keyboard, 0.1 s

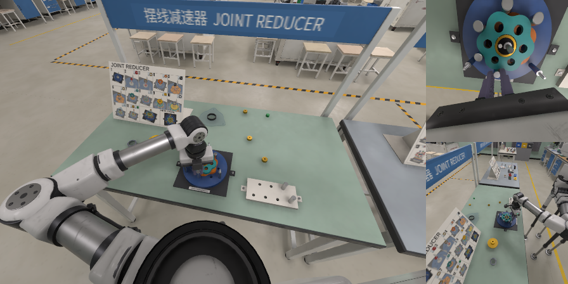R -58 553 335, -1 100 -1, 99 1 15, 15. Base. Head -9 49. Camera 1422, 0 75 66, 100 0 0

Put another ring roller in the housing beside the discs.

> f1 z10
